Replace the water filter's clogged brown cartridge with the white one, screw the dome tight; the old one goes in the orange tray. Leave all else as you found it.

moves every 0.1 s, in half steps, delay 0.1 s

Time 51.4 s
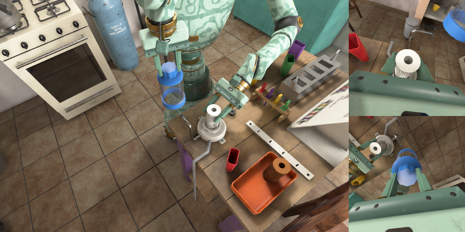C556 R485595351500600500403500475042e423528383 L517644340433557453442500581046e598616422

hold
hold
L499498503
hold
hold
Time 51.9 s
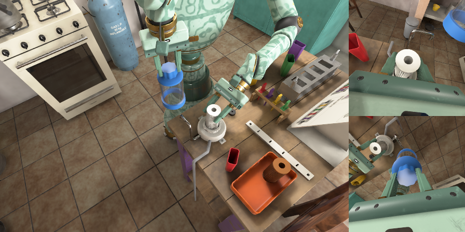C556 R485595350500600500403500475042e423528383 L516644340433557453442500581046e598616422

L501500502
L501502502500500500530
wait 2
L500500500
L503496501
L515482512
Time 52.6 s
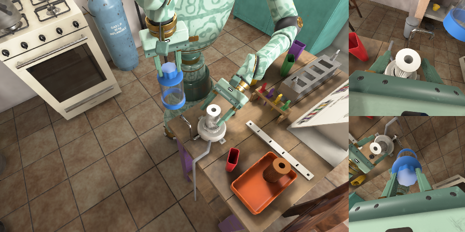C556 R485595350500600500403500475042e423528383 L517644340433558453442500581076e598616423

R504498501 L529466524
R524498496500498500500 L549452538
R551498489 L563440548
R581498483500496500500 L574440555
R599498479498494501500 L577444559
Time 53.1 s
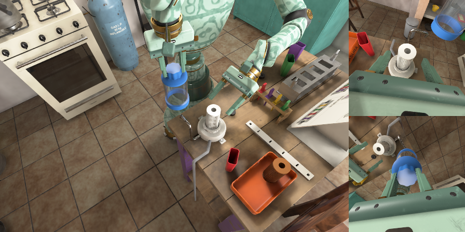C556 R490595349500600500403500474042e428528382 L526634347434558452442500581076e609612428

R608498476498494501500 L575446559
R606502477497494499500 L570448559
R583528483499492498500 L558460546
R553556488499490498500 L541472533
R523578494499490498500 L518484517
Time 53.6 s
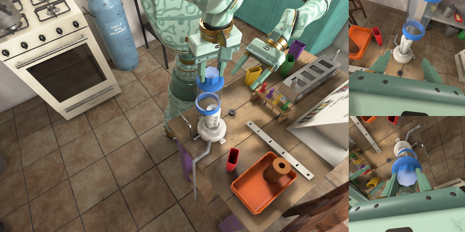C556 R516597343500600501405500468042e454533379 L545621361434557452441500581076e627599442

R506586498497490499500
R498582501497490499500
R499570503500492500500
R501552502
R501536502
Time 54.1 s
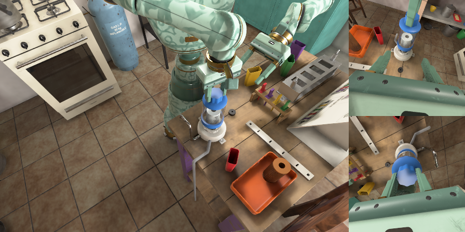C556 R519618342500600500408500460042e458546377 L548619363433557452442500581076e630596445

R498518501
hold
hold
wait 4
R499496503
hold
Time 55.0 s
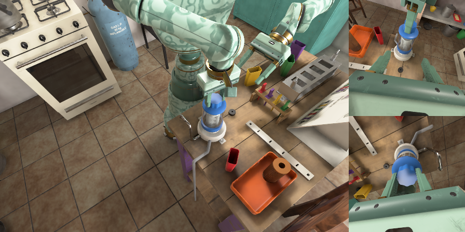C556 R519623342500600500408500460042e459549376 L548619363433557452442500581076e630596445

hold
hold
R501500502
R503504501
R503506501
R502508499
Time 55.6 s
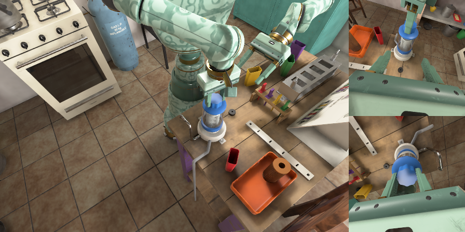C556 R519624342500600500408500460042e459549376 L548619363433557452442500581076e630596445

R500508500
R500508500
R498506501
R501506502
R501506502
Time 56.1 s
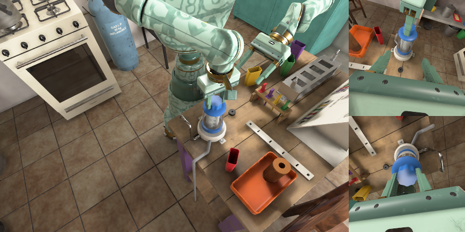C556 R519626342500600500408500460042e459551376 L548619363433557452442500581076e630596445

hold
hold
hold
R501502502500506500500
R501502502500544500500
R501502502500588500500
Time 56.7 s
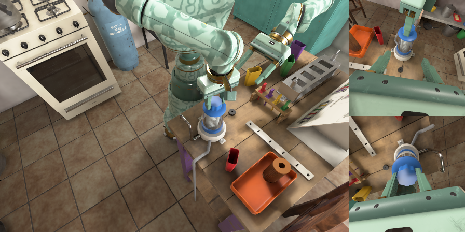C556 R519626342500600500408500462042e460551376 L548619363433557452442500581076e630596445

R501502502500610500500
R501502502498614501500
R501502502498612501500
R501502502498612501500
R501502502498614501500
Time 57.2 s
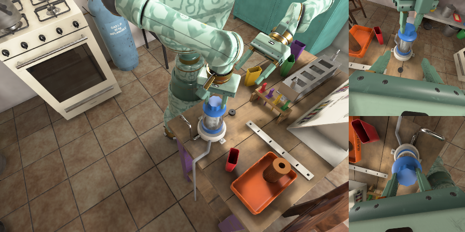C556 R519627342500600500414500550042e459552376 L547619363433557452442500581076e630596445

R501502502498614501500
R501502502498614501500
R501502502498614501500
R501502502498612501500
R501502502498614501500
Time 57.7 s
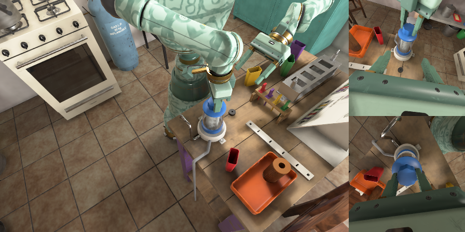C556 R519627342500600501499499600042e459553376 L548619363433557452442500581076e630596445

R501502502499614503500
R501502502499614503500
R501502502499614503500
R501502502499614503500
R501500502499614503500
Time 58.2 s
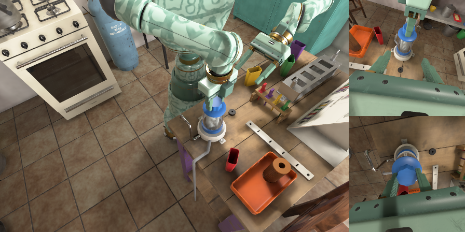C556 R519627342501600500586499552042e458555376 L548619363433557452442500581076e630596445

R501500502501612502500
R501500502501612502500
R501500502501614502500
R501500502501614502500
R501500502501612502500
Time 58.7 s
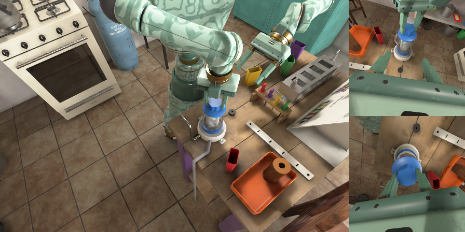C556 R519627342501600500588499452042e457557376 L547619363433557452442500581076e630596445

R501500502500614500500
R501500502500614500500
R501500502500614500500
R501500502500612500500
R501500502500612500500e498522501
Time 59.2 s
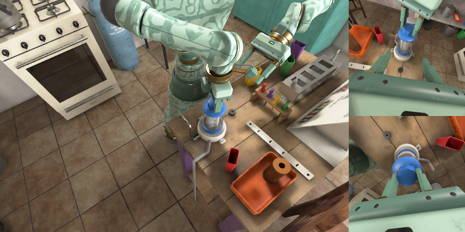C556 R519627342500600500504500400042e457559376 L548619363433557452442500581076e630596445

R501500502500604500500
R501500502500568500500
R501500502500526500500
hold
hold
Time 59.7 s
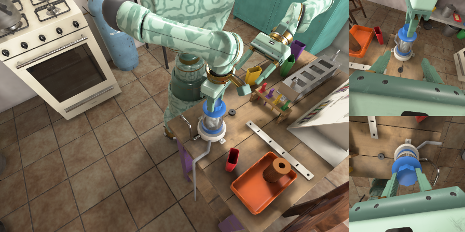C556 R519627342500600500437500422042e456563376 L548619363433557452442500581076e630596445

R501500502500488500514
R501500502500468500500
R501500502500434500500
R501500502500404500500
R500500500500390500500
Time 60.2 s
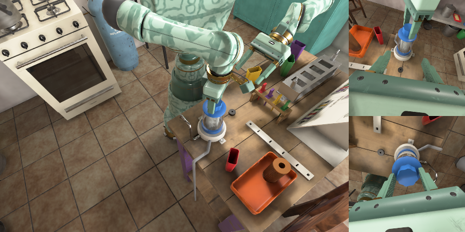C556 R519627342500600500458500409056e457562376 L548619363433557452442500581076e630596445

R500498500502388499500
R498498501500386500500
R498498501500386500500
R498498501500386500500
R500498500500388500500
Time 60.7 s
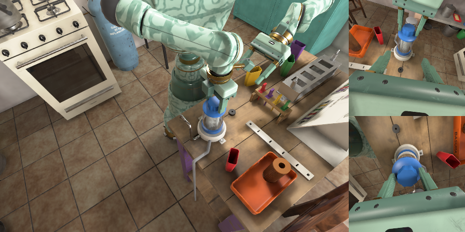C556 R519628342500600500557500418056e457559376 L548619363433557452442500581076e630596445

R500500500500386500500
R500500500500386500500
R499498503500386500500
R499498503500386500500
R500498500500386500500
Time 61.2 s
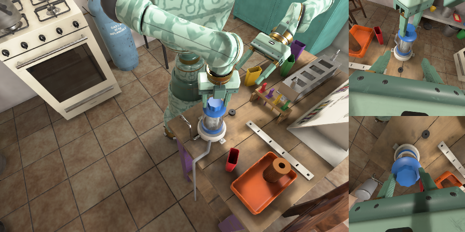C556 R519627342500600500600500508056e458556376 L548619363433557452442500581076e630596445

R500500500500386500500
R500498500500386500500
R500498500500386500500
R499498503500386500500
R501500502500386500500
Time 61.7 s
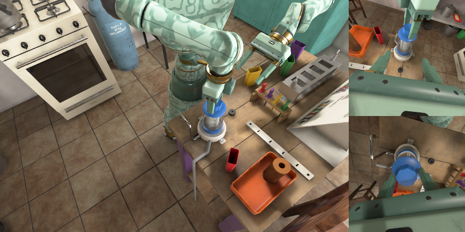C556 R519627342500600500544500590056e459554376 L548619363433557452442500581076e630596445

R500500500500386500500
R500498500501386502500
R498498501501388502500
R498498501500396500460
R498500501502446499460
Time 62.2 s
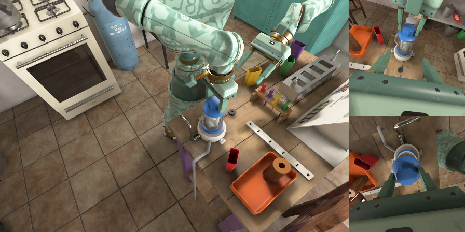C556 R519627342500600499444500583056e459552376 L548619363433557452442500581076e630596445

R498500501502504499460
R499500503500560500490
R499500503500596500490
R499500503500612500490
R499500503500616500500
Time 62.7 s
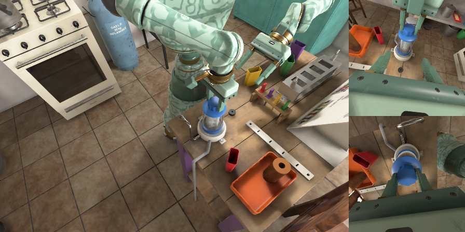C556 R519627342500600499455500589043e459552376 L548619363433557452442500581076e630596445

R499500503500616500500
R499500503500616500500
R499500503499616498500
R499500503499616498500
R499500504498616501500e491516499
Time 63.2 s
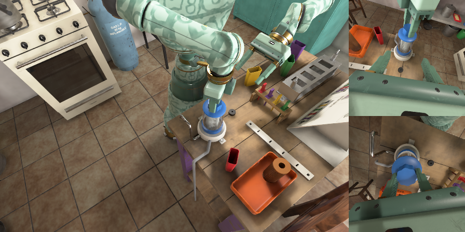C556 R519627341500600500555500583043e459554376 L548619363433557452442500581076e630596445

R499500504498616501500
R499500504498614501500
R499500504498614501500
R499500504498614501500
R501500504498616501500
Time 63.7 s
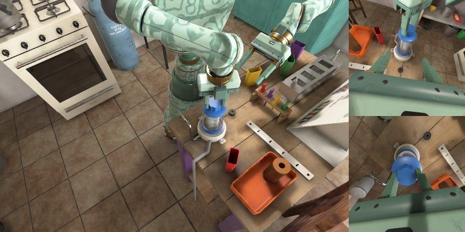C556 R519628341500600501600500494043e458557376 L548619363433557452442500581076e630596445

R501498504498616501500
R501498504498614501500
R501498504498614501500
R503498503498616501500
R503498503498616501500
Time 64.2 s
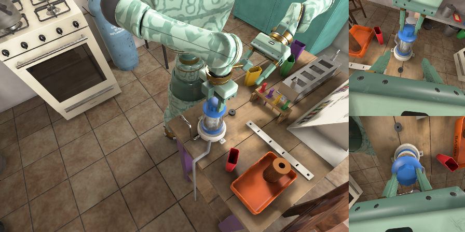C556 R519628341500600501545500411043e457560376 L548619363433557452442500581076e630596445

R503498503498616501500
R503498503498614501500
R503498501498606501500
R503498501498568501500
R503498501498528501500
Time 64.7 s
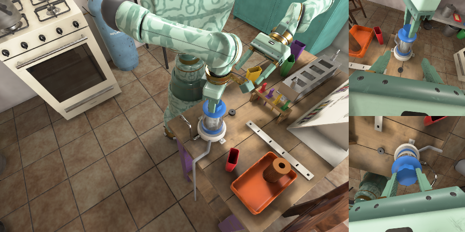C556 R519628342501600500447501415043e456563376 L547619363433557452442500581076e630596445

hold
hold
R503498501498488501513
R503498501498470501500
R503498501500436500500
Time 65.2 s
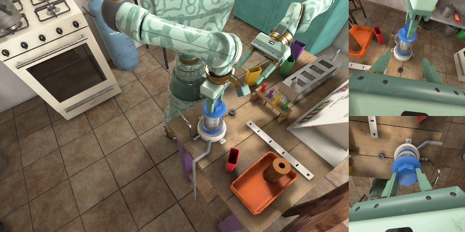C556 R519628342501600500440501420048e456563376 L548619363433557452442500581076e630596445

R501498502500404500500
R498500501500388500500
R498500501500386500500
R500498500500386500500
R500498500498386501500
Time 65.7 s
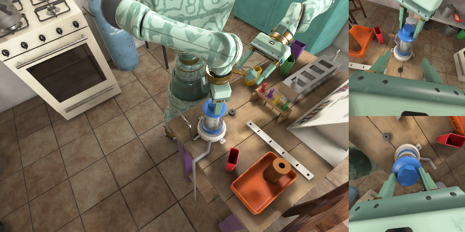C556 R519628342501600501518501402056e457560376 L548619363433557452442500581076e630596445

R498498501498386501500
R499498503500388500500
R498500501501386502500
R500500500501386502500
R500498500500386500500
